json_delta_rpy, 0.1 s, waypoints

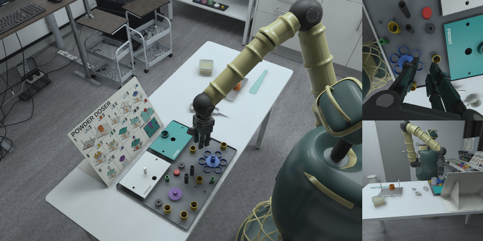R 542 66 128, 0 -1 -100, 87 -49 1, 27. Base. Camera 160 798 1185, 37 -55 -75, -84 -55 -1

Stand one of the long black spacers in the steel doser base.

{"arm": {"position": {"x": -12.4, "y": 99.4, "z": -32.0}, "rotation": {"roll": 0.8, "pitch": -0.3, "yaw": 0.4}}, "base": {"forward": -0.2, "left": 0.0, "turn_left": 0.1}}
